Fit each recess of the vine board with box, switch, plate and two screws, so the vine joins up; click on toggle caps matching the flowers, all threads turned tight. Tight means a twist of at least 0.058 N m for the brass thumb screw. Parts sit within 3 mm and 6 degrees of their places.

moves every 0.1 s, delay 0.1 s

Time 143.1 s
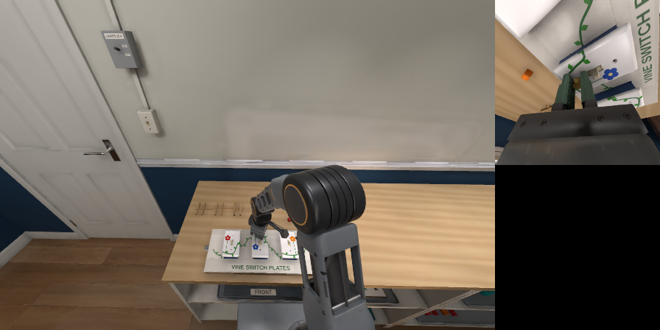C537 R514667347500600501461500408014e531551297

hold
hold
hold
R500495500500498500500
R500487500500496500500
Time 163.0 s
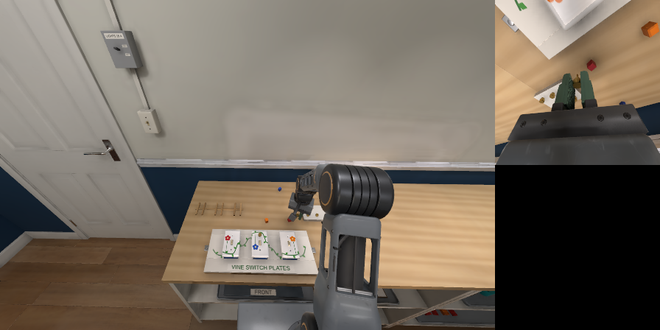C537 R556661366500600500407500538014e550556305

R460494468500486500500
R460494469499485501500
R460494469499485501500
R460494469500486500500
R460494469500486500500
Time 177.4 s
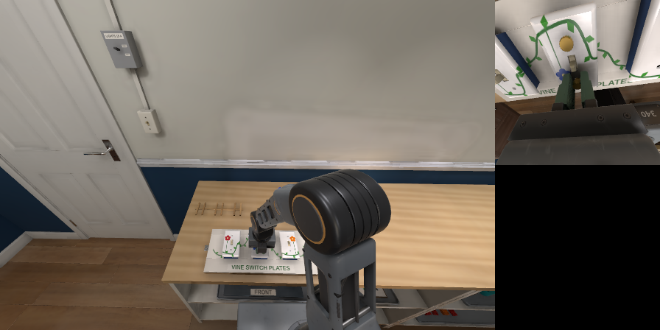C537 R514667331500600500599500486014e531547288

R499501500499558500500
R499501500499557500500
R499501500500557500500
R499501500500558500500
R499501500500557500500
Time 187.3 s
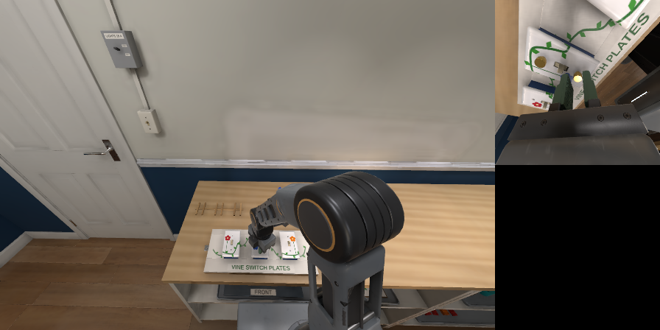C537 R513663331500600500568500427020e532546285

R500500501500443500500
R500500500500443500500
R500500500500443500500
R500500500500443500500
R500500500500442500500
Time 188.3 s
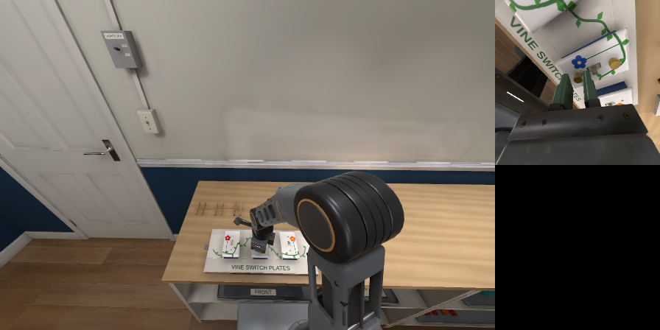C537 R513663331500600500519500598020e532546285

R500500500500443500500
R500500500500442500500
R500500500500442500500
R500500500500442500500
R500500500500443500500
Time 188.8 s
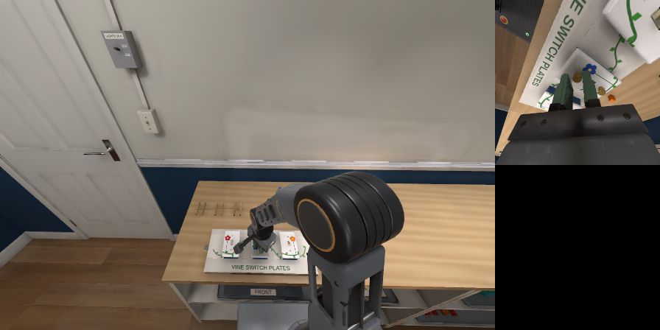C537 R513663331500600500421500561020e532546285

R500500500500446500500
R500501500500452500500
R500507500500470500500
R500513500500488500500
R500510500500496500500
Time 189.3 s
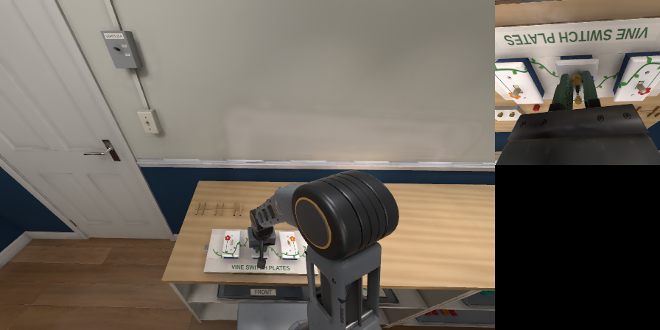C537 R513665331500600500401500487020e532546286

hold
hold
hold
R500500500500500500480
hold
hold
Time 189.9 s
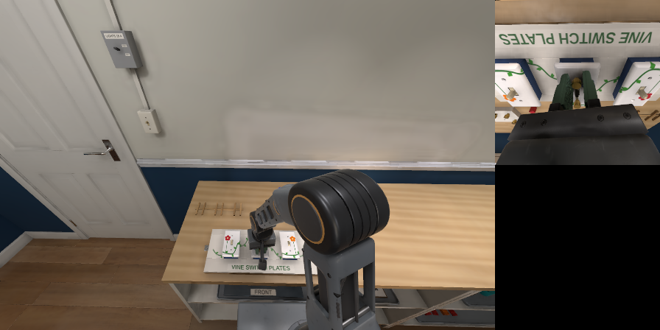C537 R513667331500600500401500484020e531547288

hold
R500500500500505500500
R500501500500525500500
R500501500500546500500
R500502500500555500500
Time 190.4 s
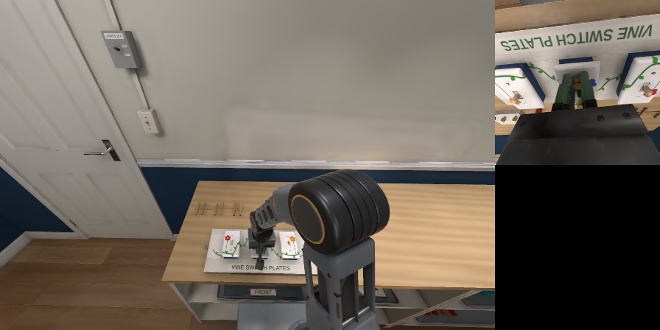C537 R513667331500600500400500501014e531547288

R500501500500557500500
R500501500500557500500
R500501500500557500500
R499501500500557500500
R499501500500557500500
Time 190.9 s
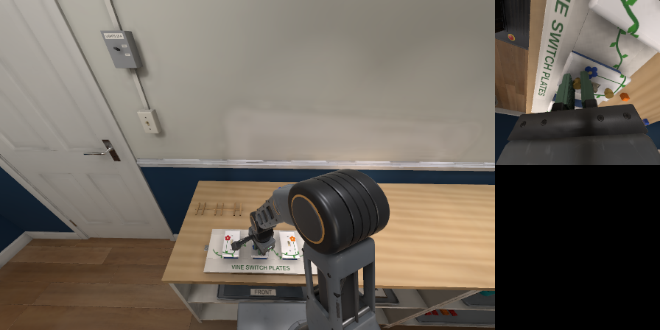C537 R514667331500600501454500589014e531547288

R499501500500558500500
R499501500500557501500
R499501500500557501500
R499501500500557501500
R499501500500558501500
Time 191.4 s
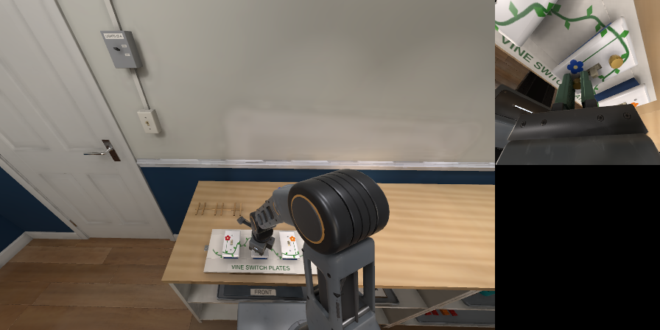C537 R514667331501600501557499582014e531547288

R499501500500557501500
R499501500500558500500
R499501500500557500500
R499501500500557501500
R499501500500557501500
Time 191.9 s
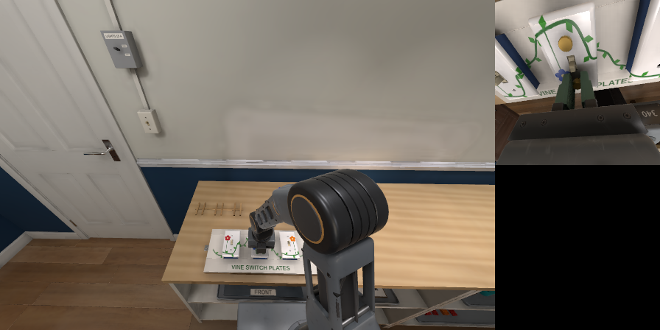C537 R514667331501600500599499486014e531547288

R499501500500558501500
R499501500500557500500
R499501500500557500500
R499501500501558500500
R499501500501558501500
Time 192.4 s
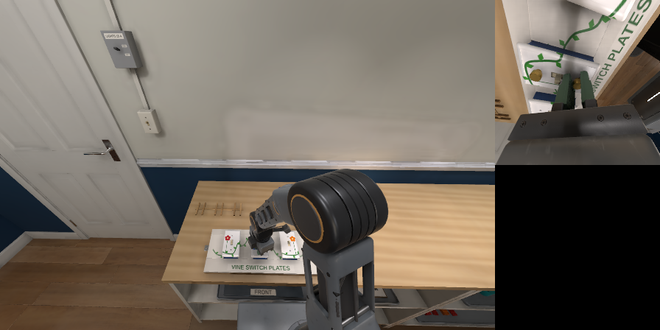C537 R514667331501600500533500406014e531547288

R499501500500553501500
R499501500500534500500
hold
hold
hold
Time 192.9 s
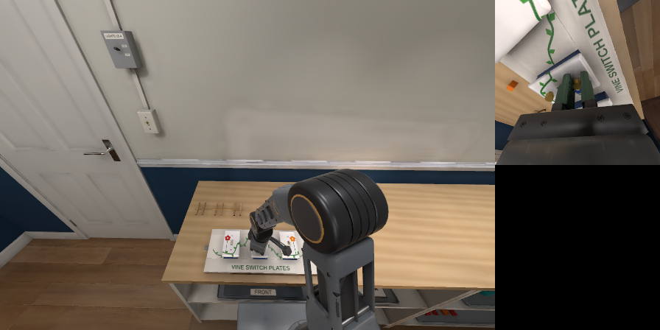C537 R514667331501600500460500408014e531547288

R499501500500500501510
R499501500500500501506
hold
R499501500500499500500
hold
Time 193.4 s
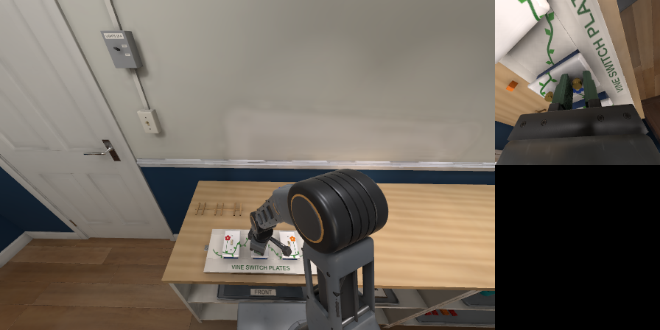C537 R513667331500600500460500408022e531547288

hold
R500495500500499500500
R500487500500498500500
R500486500500486500500
R500493501500467500500
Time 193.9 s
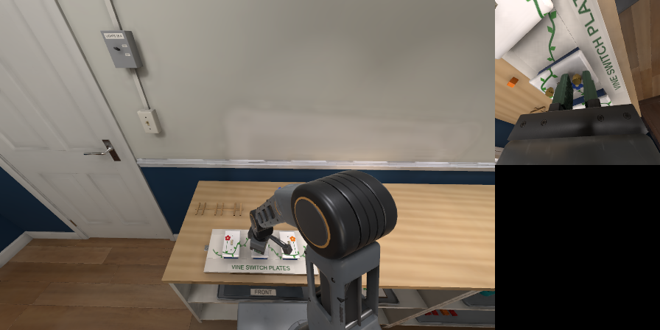C537 R513664331500600500464500407020e532546286

R500498501500453500500
R501500500500448500500
R501500499500445500500
R500500500500444500500
R500500500500444500500
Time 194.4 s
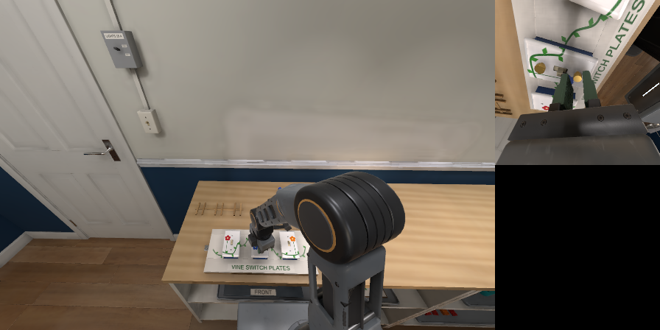C537 R514663331500600500553500415020e532546284

R500500500500444500500
R500500500500444500500
R500500500500445500500
R500500500500445500500
R500500500500445500500
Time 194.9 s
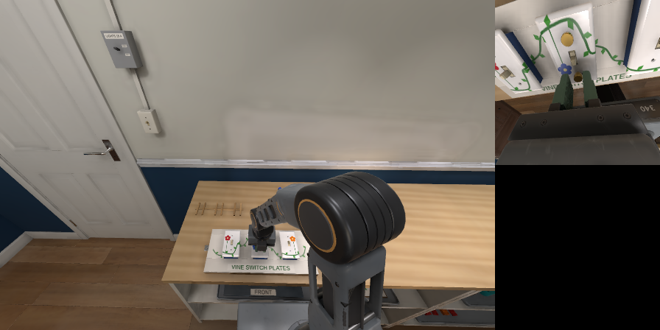C537 R513663331500600501600500506020e533546284

R500500500500444499500
R500500500500444499500
R500500500500444500500
R500500500500444500500
R500500500500445500500
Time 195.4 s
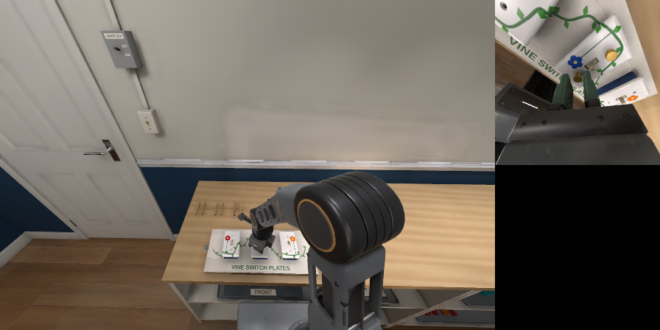C537 R513663331500600500543500590020e532546284

R500500500500445500500
R500500500500444500500
R500500500500444500500
R500500500500444500500
R500500500500445500500
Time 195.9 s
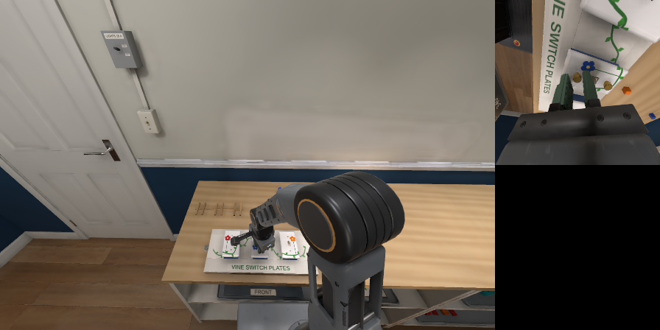C537 R513663331500600500442500582020e532546285

R500500500500447500500
R500500500500451500500
R501504500500464500500
R501511500500482500500
R500512500500494500500
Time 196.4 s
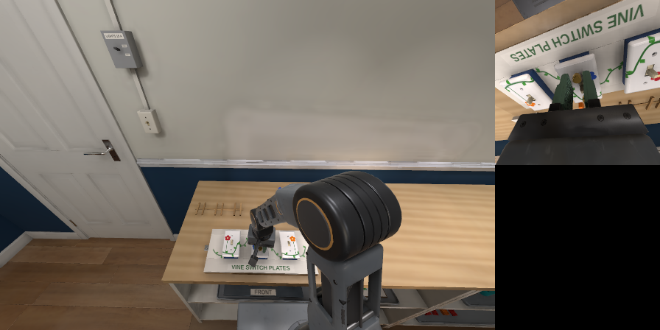C537 R514664331500600500401500512020e532546285

hold
R500501500500500500500
hold
hold
R500500500500500500480
hold
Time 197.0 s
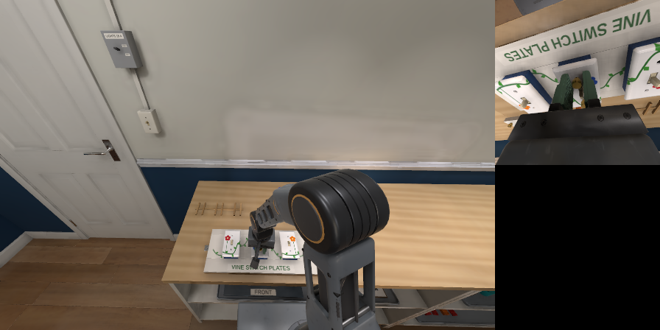C537 R513667331500600500400500509020e531547288

hold
hold
hold
hold
R500500500500513500500
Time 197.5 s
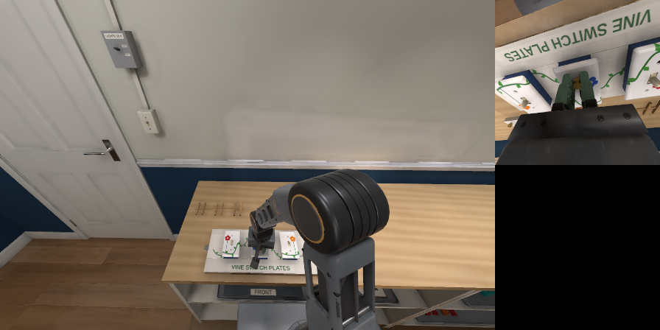C537 R513667331500600500400500509014e531547288

R500501500500535500500
R500502500500549500500
R500502500500553500500
R499501500500554500500
R499501500500554500500
